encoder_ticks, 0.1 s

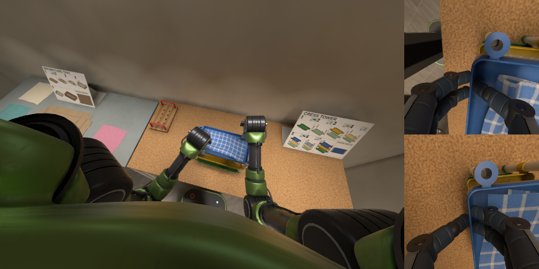R joints -13 2 116 -12 -82 -166, 501 -148 256, -5 -2 -100, -100 7 5, 0, tips 0 -9 145, 12 5 146, -12 5 146. L joints -30 -12 131 -12 -90 -156, 357 70 257, -15 -2 -99, 99 -8 -15, 0, tips 0 8 145, 12 -7 146, -12 -7 146. Torso joints 839. Base. Camera 95 14 975, 45 10 -89, 22 -97 0
1900,2068,3368,1917,1111,164,0,0,-9,145,12,5,146,-12,5,146,1702,1912,3538,1913,1029,270,0,0,8,145,12,-7,146,-12,-7,146,839,0,0,2048

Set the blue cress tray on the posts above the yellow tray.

1899,2069,3368,1916,1111,165,0,0,6,137,12,-9,139,-12,-9,139,1701,1912,3538,1913,1028,270,0,0,-7,138,12,7,139,-12,10,137,839,0,0,2048
